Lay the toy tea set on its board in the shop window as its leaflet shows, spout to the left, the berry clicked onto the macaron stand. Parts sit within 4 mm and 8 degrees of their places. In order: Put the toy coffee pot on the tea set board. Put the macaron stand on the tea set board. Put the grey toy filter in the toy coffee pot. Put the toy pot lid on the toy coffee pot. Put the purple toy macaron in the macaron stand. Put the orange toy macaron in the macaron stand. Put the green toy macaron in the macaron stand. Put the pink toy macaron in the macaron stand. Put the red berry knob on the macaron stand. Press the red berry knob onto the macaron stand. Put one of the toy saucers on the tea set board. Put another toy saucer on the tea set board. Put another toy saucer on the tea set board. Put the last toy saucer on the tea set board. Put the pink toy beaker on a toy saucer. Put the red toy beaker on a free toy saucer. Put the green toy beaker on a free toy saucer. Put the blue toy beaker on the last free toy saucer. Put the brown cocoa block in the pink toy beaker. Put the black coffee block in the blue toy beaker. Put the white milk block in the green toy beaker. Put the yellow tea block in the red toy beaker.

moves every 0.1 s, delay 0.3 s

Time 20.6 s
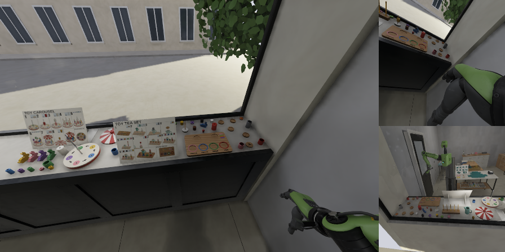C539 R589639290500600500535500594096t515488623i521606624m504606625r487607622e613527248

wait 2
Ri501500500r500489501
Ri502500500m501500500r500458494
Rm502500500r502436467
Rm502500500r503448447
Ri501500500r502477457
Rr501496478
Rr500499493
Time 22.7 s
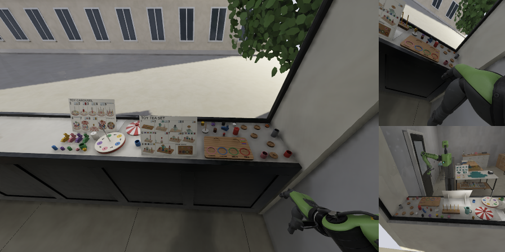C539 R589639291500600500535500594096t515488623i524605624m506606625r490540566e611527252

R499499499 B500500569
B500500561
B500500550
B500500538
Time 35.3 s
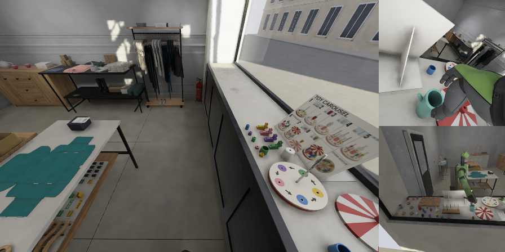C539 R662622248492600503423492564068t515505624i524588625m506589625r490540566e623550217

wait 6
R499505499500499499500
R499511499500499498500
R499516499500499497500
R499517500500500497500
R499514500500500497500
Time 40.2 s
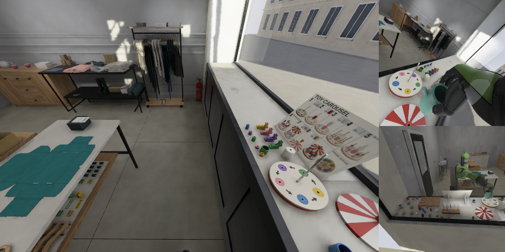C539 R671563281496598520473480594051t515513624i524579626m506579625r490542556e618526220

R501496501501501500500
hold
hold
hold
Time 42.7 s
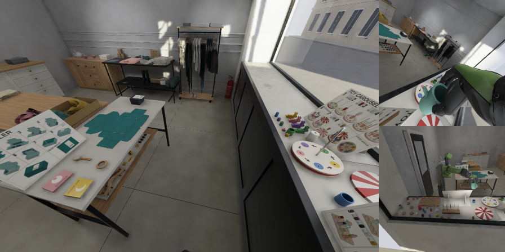C539 R672554284499597525482475595051t516513625i524579626m506579625r490543555e616522221

R499497494 B463501459
B452502447
B444503437
R499498497 B438504431
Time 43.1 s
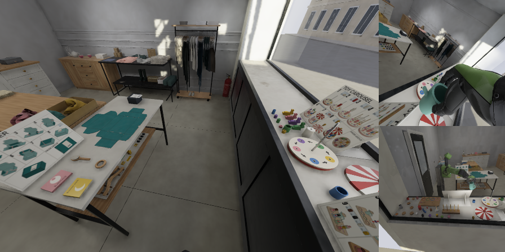C539 R672555283498597524482476596051t516513625i524579626m506579625r490543555e615522218

B434504426
B431505425
B431505424
B434504428
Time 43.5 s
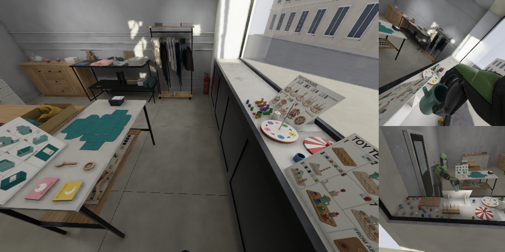C539 R673554283499597525482476595051t515513625i524579626m506579625r490543555e616522220

B439504434
B446503441
B455503451
R499500504 B466502464
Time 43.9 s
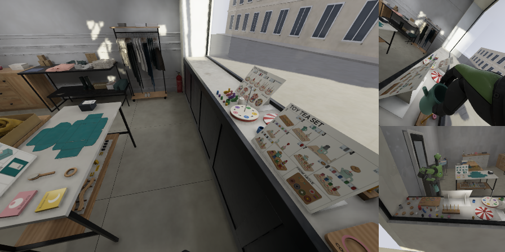C538 R673554283499597525483475595051t515513625i524579626m506579625r490543555e615523215

B478501477
R500501506 B490501491
R499501508
hold
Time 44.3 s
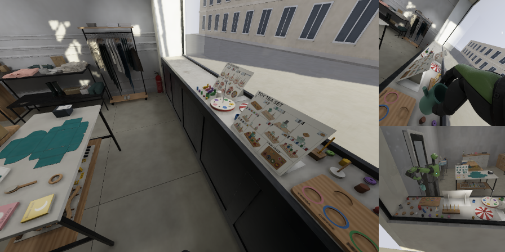C538 R673554284499597525482475595051t515513625i524579626m506579625r490543555e616523220

R500500502
hold
hold
hold
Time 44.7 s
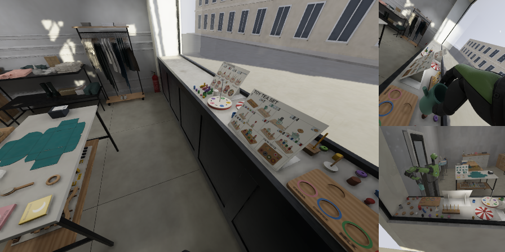C539 R672554284499597524482476595051t515513625i524579626m506579625r490543555e616522219

hold
R504509504502503500500
R508519505504506501500
R512531507505510502500
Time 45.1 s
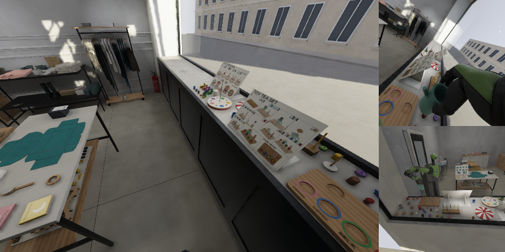C539 R672554284499597525482475595051t515513625i524579626m506579625r490543555e616522220

R515538510507512502500
R514543513508514502500
R511544513508515502500
R508544512507516503500
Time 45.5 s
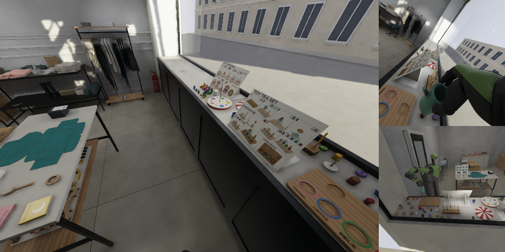C539 R675561286499596529490471595051t515513625i524579626m506579625r490543555e618525217

R505543510507516503500
R502542510507516503500
R500540509507516502500
R497537508507516502500
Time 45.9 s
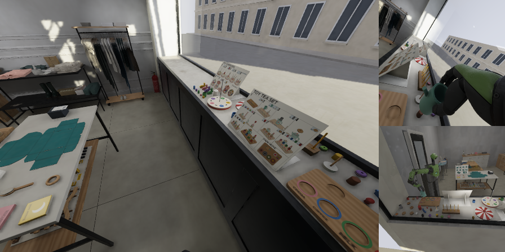C539 R680579291503592538511462592051t515513625i524579626m506579625r490543555e620534211

R495534507507516502500
R494530505507516501500
R495525503507516499500
R497519502507516497500
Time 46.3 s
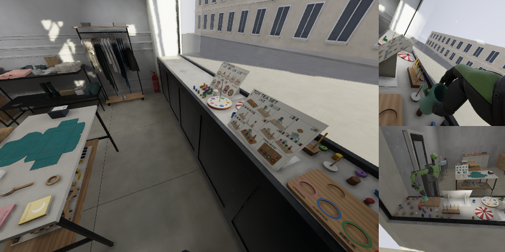C539 R681596295509588546532454583051t515513625i524579626m506579625r490543555e621544204

R499514502506516496500
R500510501505515495500
R501506501505515493500
R499503502503516493500
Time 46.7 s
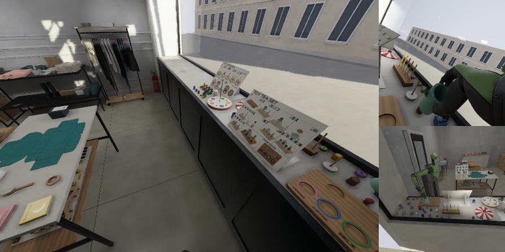C539 R679608297522583552551445566051t515513625i524579626m506579625r490543555e621561196

R496504503502517495500
R492504505500516497500
R490503508499515499500
R489501508498515500500
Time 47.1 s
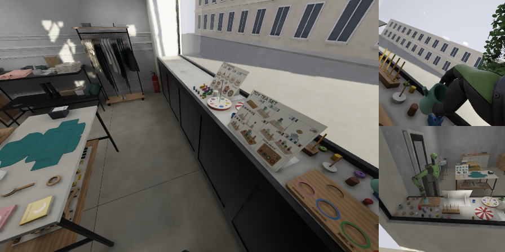C539 R680611298538578550558438552051t515513625i524579626m506579625r490543555e618575195

R491499507497516502500e489541527
R495498505496516505500
R498498504496515507500
R501497503496514509500
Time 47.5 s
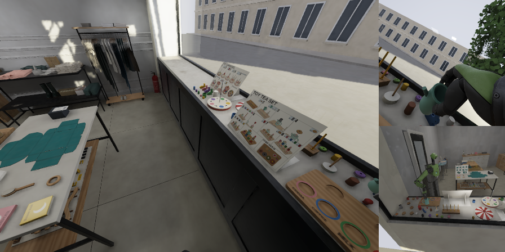C539 R677613300549578539568438539051t515513625i524579626m506579625r490543555e614593200

R502497502495513511500
R500497504495512512500
R497497506495511513500
R492497508495509515500
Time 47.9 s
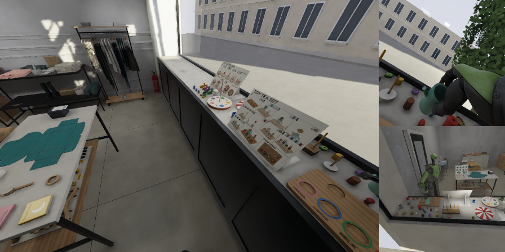C539 R676611301547586522582449525051t515513625i524579626m506579625r490543555e610605219

R487496511495507516500
R482493514495504516500
R478492516495502516500
R476495516495500515500
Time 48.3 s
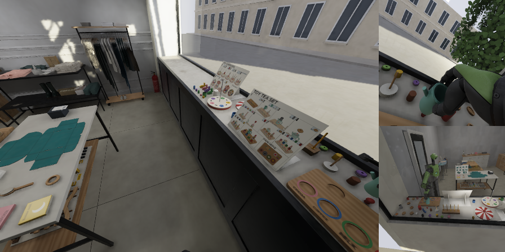C539 R673610304531595509594468515051t515513625i524579626m506579625r490543555e607605236

R477502515495499513500
R485517510497500508500
R494529504
R499529500
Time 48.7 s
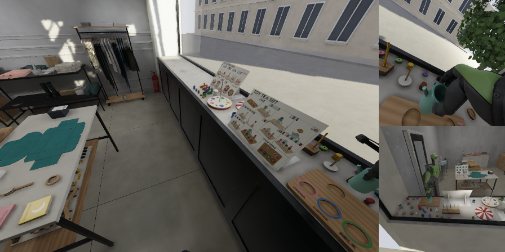C539 R663609310509600502599491515051t515513625i524579626m506579625r490543555e605601251

R500520499
R500510500
R500504501
hold
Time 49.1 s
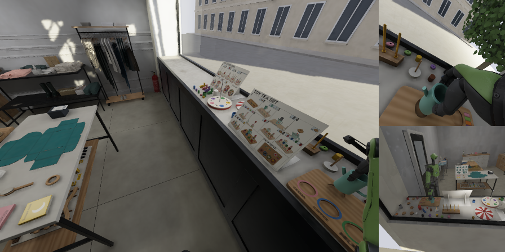C539 R660618312504600500599496515051t515513625i524579626m506579625r490543555e602605250

hold
hold
R499506501500500500500
R498512501
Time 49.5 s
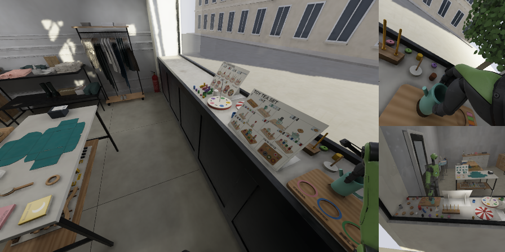C539 R661621312504600501599496515051t515513625i524579626m506579625r490543555e602606249

R498515501
R500511501
R500506500500500500500
hold
hold
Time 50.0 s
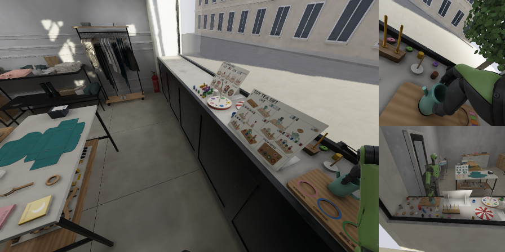C539 R660625312504600501599496515051t515513625i524579626m506579625r490543555e601607248

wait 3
Rt500509499i499495499m500496499
Rt499500500i500499500m500499500
Rt500499500i500502500m500502500
Rt500498500i500503500m500503500
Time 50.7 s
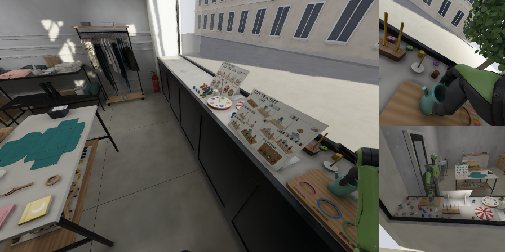C539 R660626312504600501599496515051t515513625i524579626m506579625r490543555e601608248

Rt500497500i500504500m500504500
Rt500493500i500507500m500507500r500499503
Rt500495500r500499505
Rr500499505
